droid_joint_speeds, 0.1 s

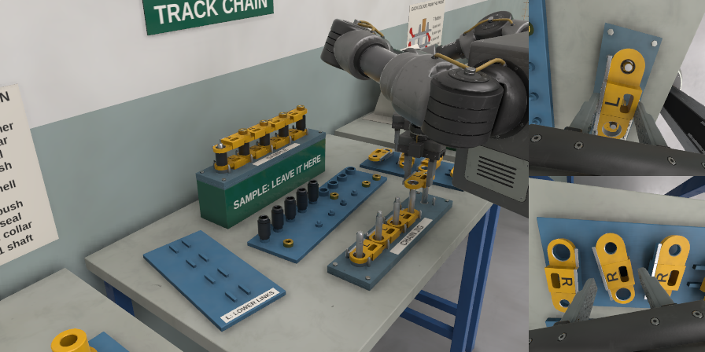R joints 94 17 -126 60 -61 20 9, 647 -268 66, 0 0 -100, -79 -62 0, 62. L joints 98 -8 -108 105 -69 2 131, 393 -38 114, 0 0 -100, -95 -32 0, 50. Torso joints 805. Base. Camera -391 876 667, 79 -45 -42, -51 -86 -4

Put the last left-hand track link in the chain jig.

[-0.01, -0.01, -0.01, -0.02, 0.00, 0.01, -0.01, 0.43, -0.20, -0.03, -0.14, -0.12, 0.06, -0.17, -0.10, 0.64, 0.000, 0.000, 0.000, 0.00]
